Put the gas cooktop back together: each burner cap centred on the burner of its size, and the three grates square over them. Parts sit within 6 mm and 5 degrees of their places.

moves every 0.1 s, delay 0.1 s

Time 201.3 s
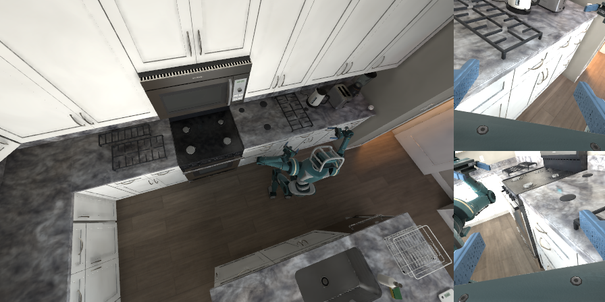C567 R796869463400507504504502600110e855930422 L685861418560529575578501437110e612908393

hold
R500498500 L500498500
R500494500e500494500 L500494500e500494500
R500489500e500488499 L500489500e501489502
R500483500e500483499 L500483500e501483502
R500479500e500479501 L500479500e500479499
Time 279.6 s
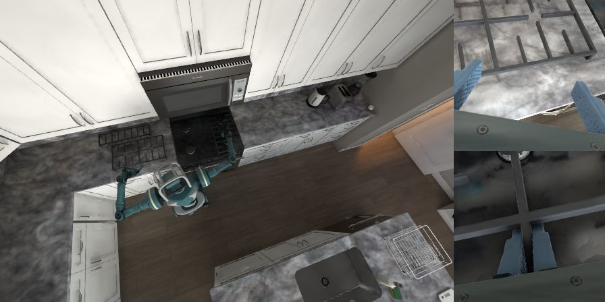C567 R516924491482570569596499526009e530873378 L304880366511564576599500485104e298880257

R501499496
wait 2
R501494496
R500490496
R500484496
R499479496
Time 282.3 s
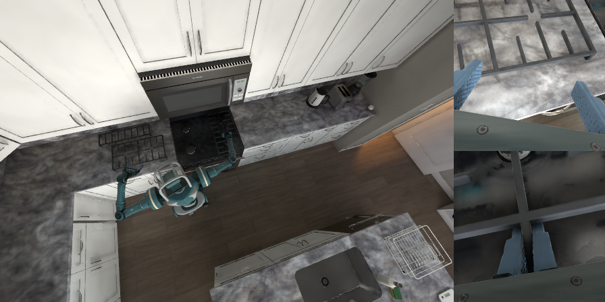C567 R516926491480568570596500528009e530874378 L305880367511564576599500485104e298880257

R501493495502500500500
hold
hold
R500500497499500500525
hold
hold
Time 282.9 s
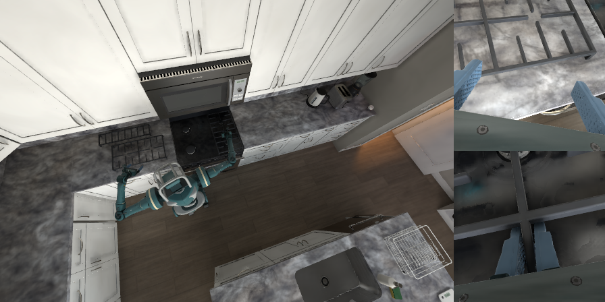C567 R516925491480569570596500527018e530875378 L305880366511564576599500485104e298880257

hold
hold
R498503499500500500500
R499503497 L499500500
R501501489 L498501503500499500500
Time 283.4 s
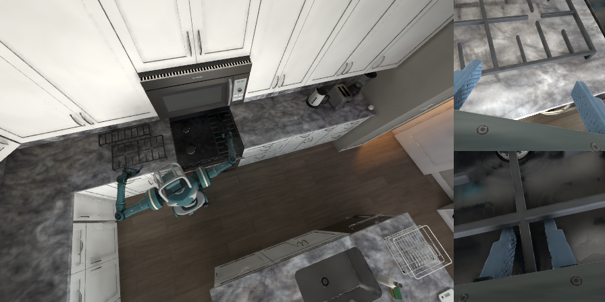C567 R516925490481569570596499527034e530874378 L305880366511564576599500485104e298880257

R504497481 L498503505500498500500
R505485479 L497505508500497500500
R503470482 L496507512499497500500
R496460484499498500500 L494508515499496500500
R489457484499496500500 L494509517499495500500
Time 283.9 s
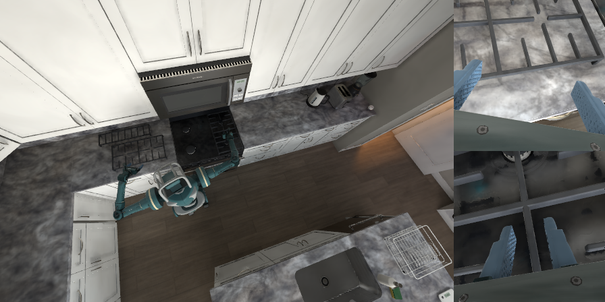C567 R517911481480568570596499529034e536847373 L302883371507565576600500491104e296876260

R479463480499493501500 L493510519499494500500e495499518
R467471476500490501500 L493511521499493500500e497508522
R458479474500488501500 L493512522499493500500
R454484473500486501500 L493512522499494500500
R453486473500486501500 L492512522499494500500
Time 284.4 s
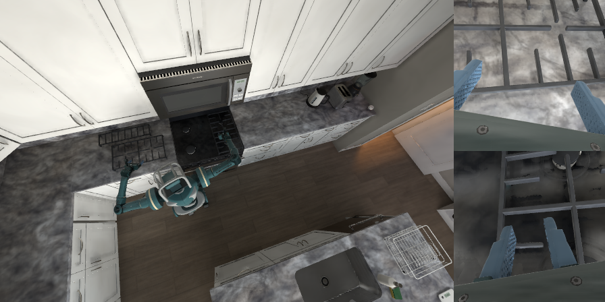C567 R501897470468568567590500543034e535830368 L298889381499567575600500502104e294879269

R452486473501486501500 L492512522499493500500
R452486473501485501500 L492512522499493500500
R453486473501485501500 L493512522499493500500
R452485473500486501500 L493512522499493500500
R452485473500486501500 L493512521498493500500
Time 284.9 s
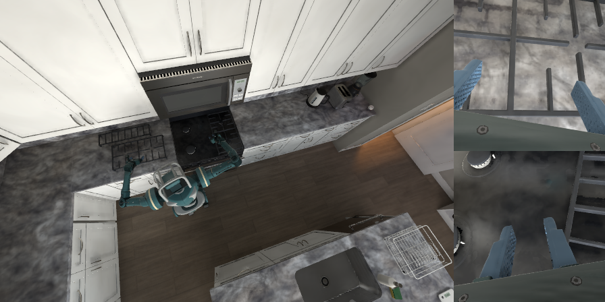C567 R476889454451566557576500565034e536824362 L293896393490568572599499515104e296887283

R454486473501486501500 L493511519499494500500
R454486472501486501500 L494509518499495500500
R456486473501487501500 L495508515499495501500
R458487475501488501500 L495507512499496501500
R467490480500490501500 L496505509500497500500
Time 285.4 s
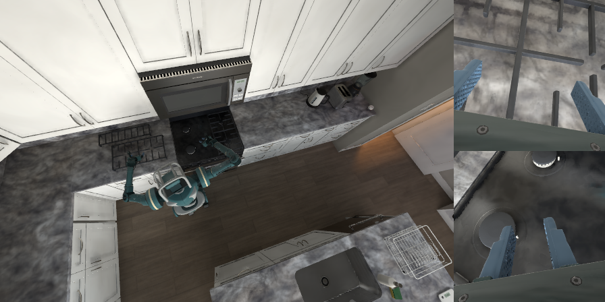C567 R451882439438565544557499582034e534821363 L290902403482570569597500525104e299891295

R477492486500493501500 L498504507500498500500
R488496493500496501500
hold
hold
R500499501500500500500
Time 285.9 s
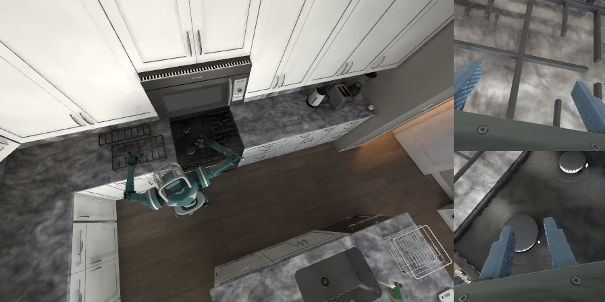C567 R442879433433564538549500587034e533821365 L289904405481571568596500527104e300892298

hold
R500500500
hold
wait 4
L497507503500499500460
L494516506500499500460
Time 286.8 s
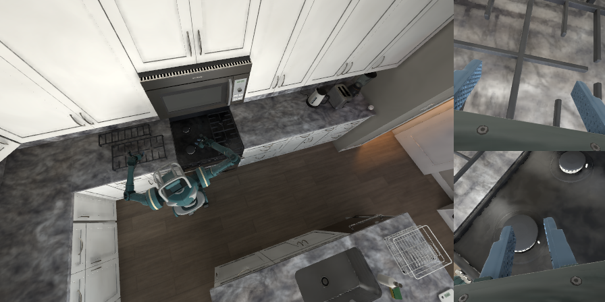C567 R442879433433564538549500587034e533821365 L289904405481571568596500527104e300892298

L492526509500500500460
L491532510500500500460
L493533509500499500460
L496529508500499500460
L497519509500500500467
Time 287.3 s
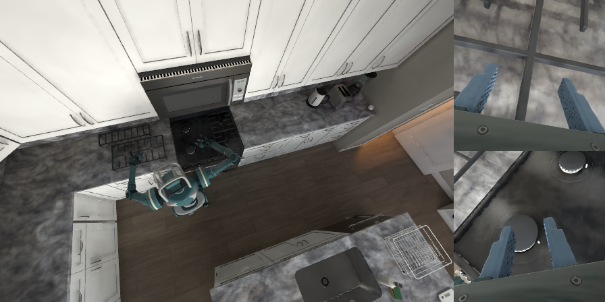C567 R442879433433564538549500587034e533821365 L284918410480571568596500529066e303896300

L497510511
L497504512
L498501511
L498500506
hold
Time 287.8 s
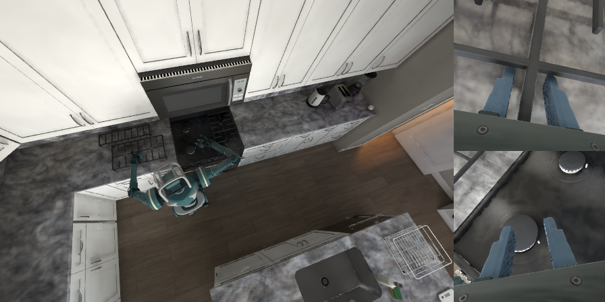C567 R442879433433564538549500587034e533821365 L283924415480571568596500529033e305897305

L500500500
hold
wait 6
Re505512501
R499500500e510525502 L499500500
Re510528502
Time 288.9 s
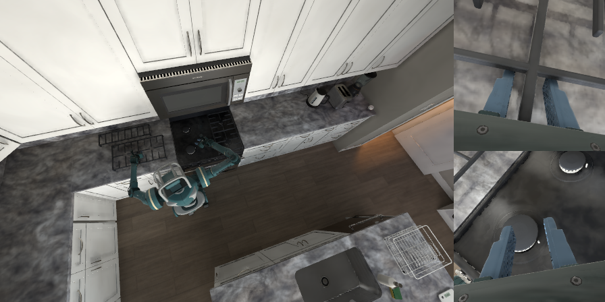C567 R442879433433564538549500587034e534823366 L282924416480571568596500529033e306897306

Re510529501 L500500500
Re508529502
R500499500e506527502
Re504523502
hold
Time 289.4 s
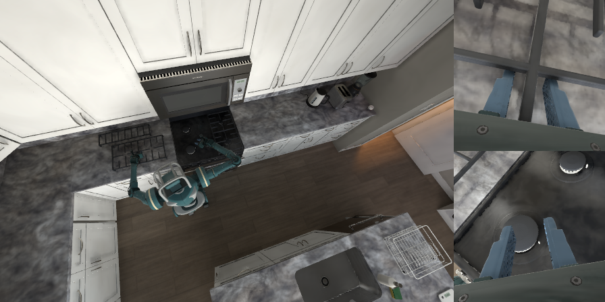C567 R442879433433564538550500587034e538839367 L282924416480571568596500529033e306897306

hold
hold
R500500500501500500500 L500500500500500500466
hold
hold
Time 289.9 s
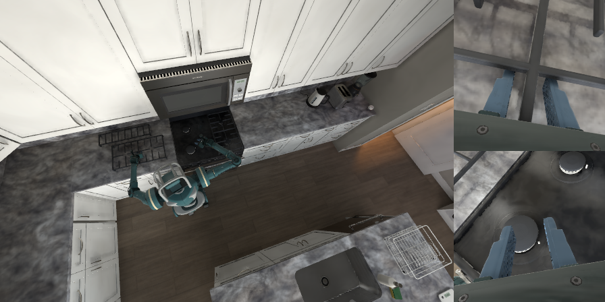C567 R442879433433564538550500587034e539841367 L282924416480571568596500529026e306897306

hold
hold
hold
L501497500
L501490500
R500500500 L500480500
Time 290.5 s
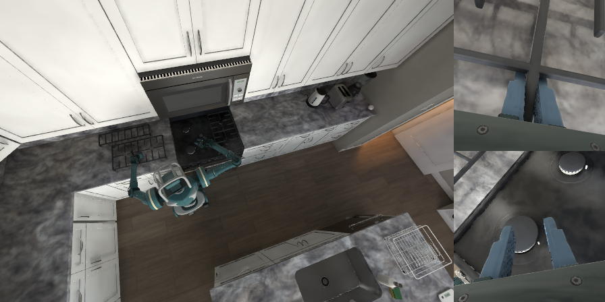C567 R442879433433564538550500587034e539841367 L282924416480571568596500529011e306897306

L500467500
R502499498500500500500 L501453500
L502441501505501501500
L509436497508504502500
L519450491506509502500
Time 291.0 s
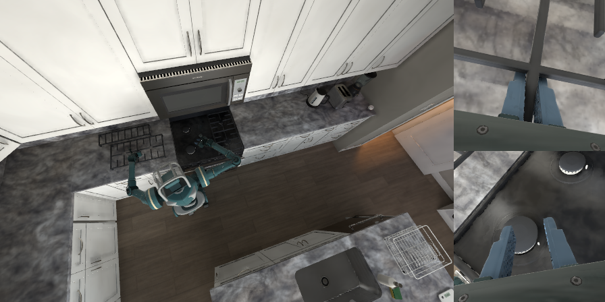C567 R442879434434565538550500587034e539841367 L282914415482575564596499528011e303893308

L528469488505514501500
L533483487504516501500
L532485488504516501500
L532484487504514501500
L532485486504514500500
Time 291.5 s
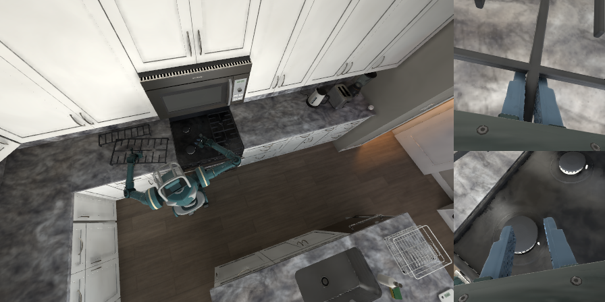C567 R442879434434565538550500587034e539841367 L296904410499573568600499503011e300891302

L532485486504514500500
L531485486504514500500
L531485487504513500500
L528486487504512499500
L524486488504511499500
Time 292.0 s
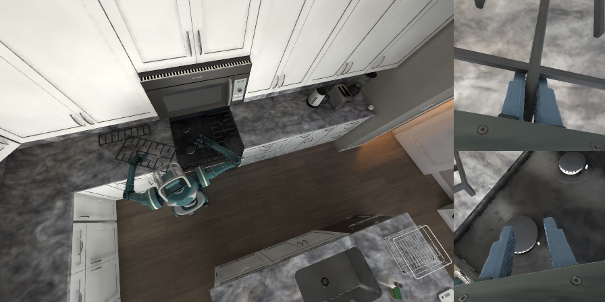C567 R442879434434564538550500587034e539841367 L314904404518573566597500474011e299891298

L518486491504509499500
L513486494504505499500
L509486496504502499500
hold
hold
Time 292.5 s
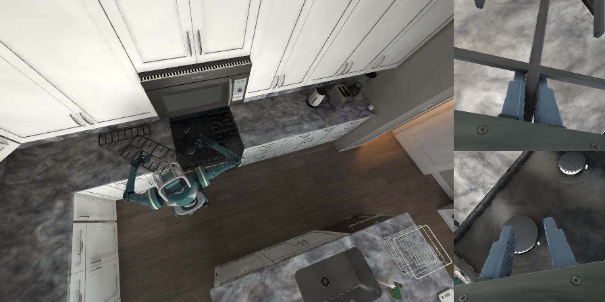C567 R442879434434564538550500587034e539841367 L324904400528573562591499459011e299892297

hold
hold
L500486499505500498500
L500484499
L500483499
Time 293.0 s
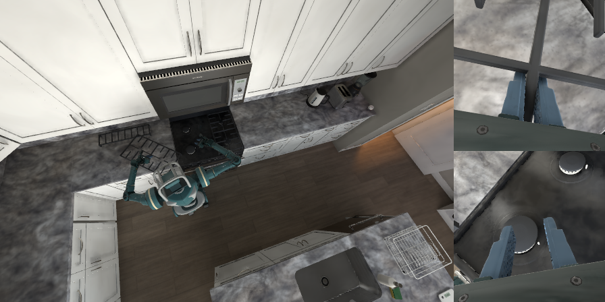C567 R442879434434564538550500587034e539841367 L324904400529572563591499459011e300892296

L500482500
L500483500
hold
L499485499
hold
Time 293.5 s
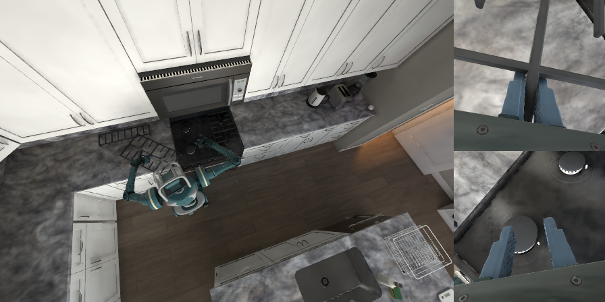C567 R442879434434564538550500587034e539841367 L324902400529572563591499459011e299891297

L499486500505499499500
B500501497
B499503489
B498506478
B496510467
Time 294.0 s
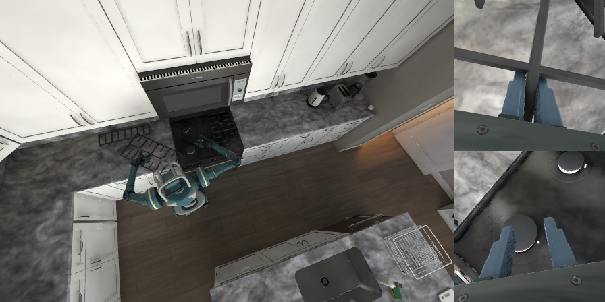C567 R443879433434564539551500586034e539841365 L325902402530571564591500458011e299891298

L500485499 B495513457
B495516448
B495518440
B494520434
B494521429
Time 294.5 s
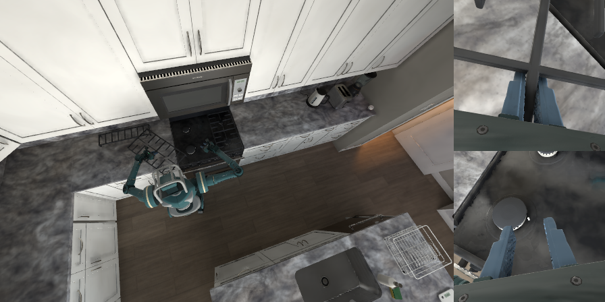C567 R460879422442564550565500576034e543841339 L338902412541571557582499443011e295891314

R501499498 B493523425
B493523423
B493523421
L499485499504499498500 B494523422
B494522427
